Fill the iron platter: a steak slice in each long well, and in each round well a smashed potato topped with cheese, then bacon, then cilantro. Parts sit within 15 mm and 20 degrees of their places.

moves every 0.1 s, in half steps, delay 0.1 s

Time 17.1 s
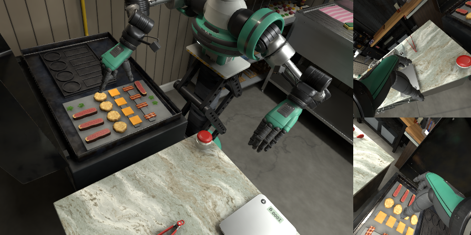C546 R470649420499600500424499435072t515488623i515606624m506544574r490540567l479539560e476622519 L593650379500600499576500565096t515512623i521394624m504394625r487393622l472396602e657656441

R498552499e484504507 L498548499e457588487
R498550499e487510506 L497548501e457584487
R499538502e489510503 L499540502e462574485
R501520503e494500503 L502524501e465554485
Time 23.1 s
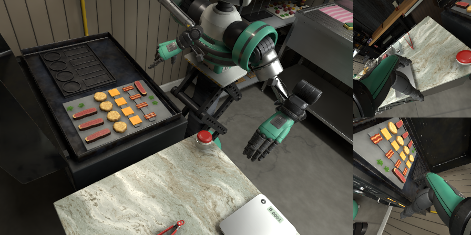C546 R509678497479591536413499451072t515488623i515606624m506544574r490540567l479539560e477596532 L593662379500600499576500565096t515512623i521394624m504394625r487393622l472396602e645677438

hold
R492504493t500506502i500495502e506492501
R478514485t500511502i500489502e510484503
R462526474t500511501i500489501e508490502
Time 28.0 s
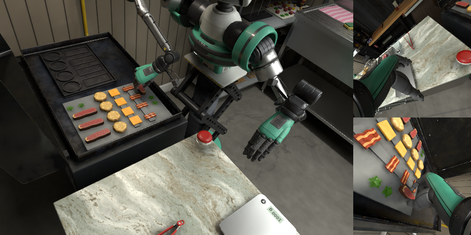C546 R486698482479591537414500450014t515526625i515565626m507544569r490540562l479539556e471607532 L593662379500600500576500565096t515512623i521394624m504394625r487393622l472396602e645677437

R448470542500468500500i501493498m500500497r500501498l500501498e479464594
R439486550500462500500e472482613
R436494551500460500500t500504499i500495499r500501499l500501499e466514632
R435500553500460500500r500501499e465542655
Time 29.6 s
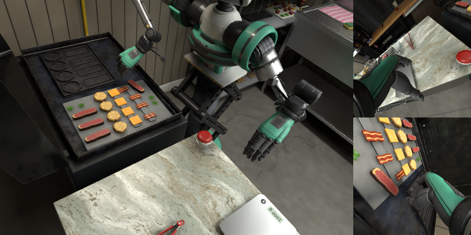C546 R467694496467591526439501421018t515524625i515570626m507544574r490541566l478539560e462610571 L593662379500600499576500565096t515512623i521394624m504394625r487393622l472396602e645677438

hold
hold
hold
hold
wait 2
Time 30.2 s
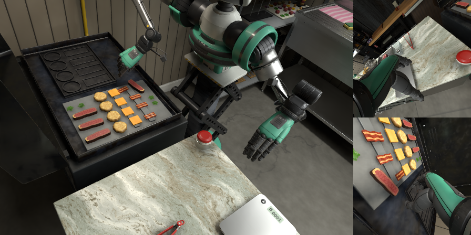C546 R467694497467591526439501421028t515517625i515576626m507544574r490541566l478539560e462610571 L593662379500600499576500565096t515512623i521394624m504394625r487393622l472396602e645677438

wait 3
R505482499e500504509
R514464492499504502500e497508501
R537464475496508502500e498500460
R558478459496510502500e501488413
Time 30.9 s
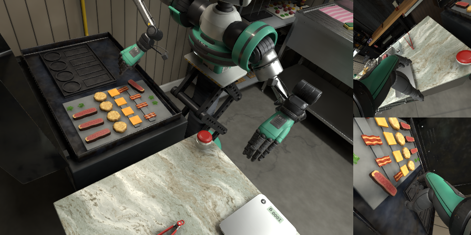C546 R470689495467591526437499422028t515517625i515576626m507544574r490541566l478539560e462611569 L593662379500600499576501565096t515512623i521394624m504394625r487393622l472396602e645677438

R570506450496510502500e506492384
R563530453496512502500
R543548469498508503500
R518548485499506502500
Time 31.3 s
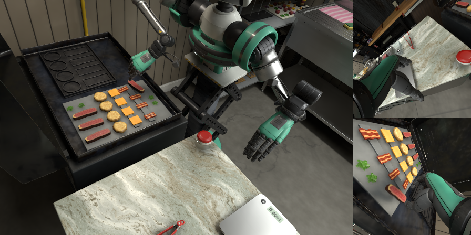C546 R482694486466590526432496427028t515517625i515576626m507544574r490541566l479539560e463612548 L593662379500600500576500565096t515512623i521394624m504394625r487393622l472396602e645677437

R503534499
R501514503498500499500
hold
hold
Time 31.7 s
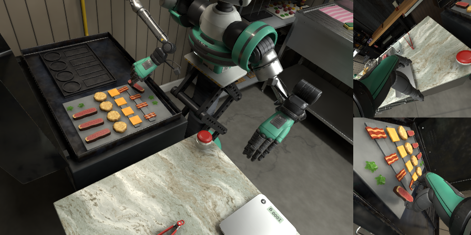C546 R483698486467591526431495428028t515517625i515576626m507544574r490541566l479539560e463614545 L593662379500600499576500565096t515512623i521394624m504394625r487393622l472396602e645677437

hold
hold
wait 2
R500504500
R500508500
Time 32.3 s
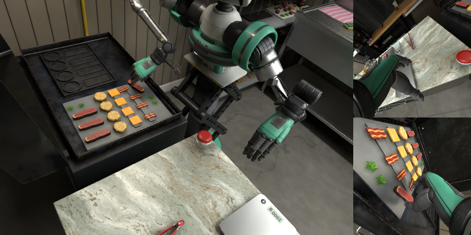C546 R483698486467591526431495428028t515517625i515576626m507544574r490541566l479539560e463614545 L593662379500600499576500565096t515512623i521394624m504394625r487393622l472396602e645677437

R500512500
R500512500
R502512501
R503512499
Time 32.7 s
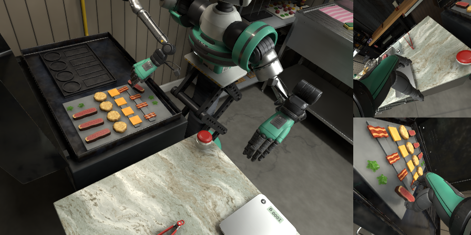C546 R483700486467591526431495428028t515517625i515576626m507544574r490541566l479539560e463616544 L593662379500600499576500565096t515512623i521394624m504394625r487393622l472396602e645677437

R503512499
R501512498
R500512500
R500510500500502500500e503500490
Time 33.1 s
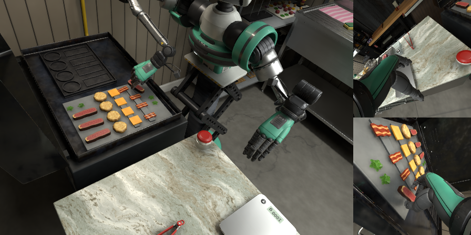C546 R483703485467591526431495428028t515517625i515576626m507544574r490541566l479539560e463618543 L593662379500600499576500565096t515512623i521394624m504394625r487393622l472396602e645677437

R499506502
R500500500500500500500
hold
hold
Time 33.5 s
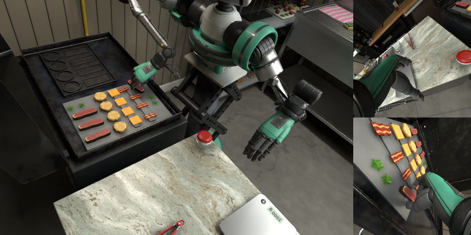C546 R483704485466591526431495428028t515517625i515576625m507544574r490541566l479539560e463617542 L593662379500600499576500565096t515512623i521394624m504394625r487393622l472396602e645677437

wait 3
Rt500504500i500497500
Rt500506500i500495500
R498502499503500499500t500506500i500495500
Rt500505500i500494500
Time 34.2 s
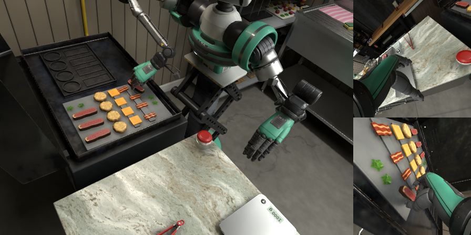C546 R483703485467590526431495428021t515523625i514573626m507544574r490541566l479539560e463617542 L593662379500600499576500565096t515512623i521394624m504394625r487393622l472396602e645677437

Rt500505500i501494500
R499502502500500500500t500505500i501494500
Rt500505500i501493500
Rt500505500i501492500
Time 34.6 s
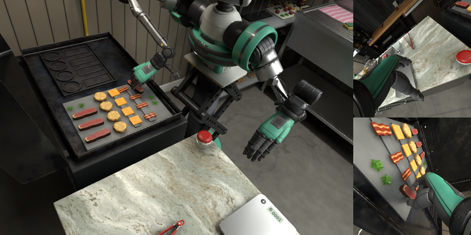C546 R483703485466590526431495428014t515528625i515570626m507544574r490541566l479539560e463617542 L593662379500600499576500565096t515512623i521394624m504394625r487393622l472396602e645677437

Rt500502499i501495499
R501496503t500505498i501492498m500500497r500500498l500500498
R501482503r500500497
R500468500t500507499m500500497l501500497
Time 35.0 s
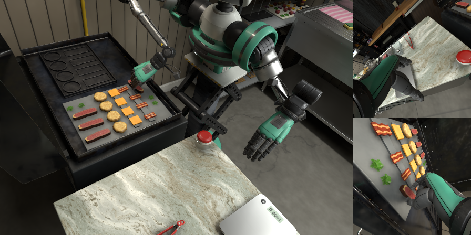C546 R483702485466590527431496428013t515528624i515568626m507544572r490541564l478539558e463616542 L593662379500600500576500565096t515512623i521394624m504394625r487393622l472396602e645677437

R500460500m500500497r500500497
R500468500m500500497l500501498
R500482500t501506499r500501498
hold
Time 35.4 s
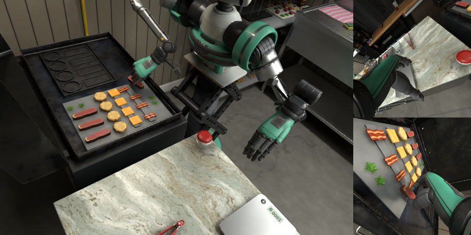C546 R483696485467590527431496428013t515528625i515568626m507544569r490541561l478540555e463614545 L593662379500600499576500565096t515512623i521394624m504394625r487393622l472396602e645677437

hold
R500500500
R496498502
R483492513
R464484528500496500500
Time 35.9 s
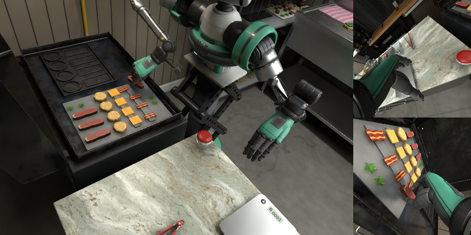C546 R482696485467590527431496428013t516528625i515568626m507544569r490541561l478540555e463613547 L593662379500600499576500565096t515512623i521394624m504394625r487393622l472396602e645677437

R445486544500484500500
R434494555500470500500e489512644
R431498557500462500500e497542678
R431498557498460499500e520568687
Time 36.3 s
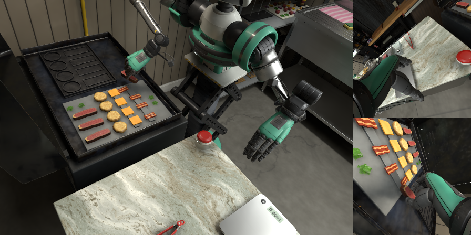C546 R471694494463590522442496419013t516528625i515568626m507544569r490541561l478540555e461616573 L593662379500600500576500565096t515512623i521394624m504394625r487393622l472396602e645677438

R431500557498460499500e545582687
R428498558499460502500e570580671
R428500558499460502500t500507498m500500499l501500499e583576644
R426498557499460502500i501493498r499500499
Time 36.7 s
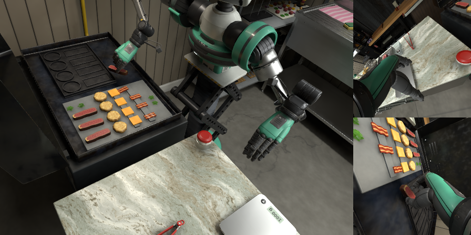C546 R457694505459591511466496406013t516528625i515568626m507544569r490541561l478540555e473631607 L593662379500600500576500565096t515512623i521394624m504394625r487393622l472396602e645677437

R427498560500460500500m500500498
R427498560500462500500l500500499e566532563
R426498557499462502500i501493499
R425500559501460503500
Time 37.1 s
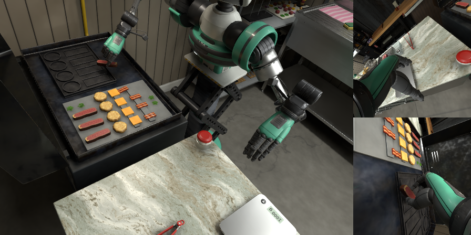C546 R443694516458591500492496400013t516528624i515568625m507544567r490541560l479540554e486638621 L593662379500600499576500565096t515512623i521394624m504394625r487393622l472396602e645677437

R423498558501460503500
R426498557500460500500
R427498555500460500500
R427498555500460500500
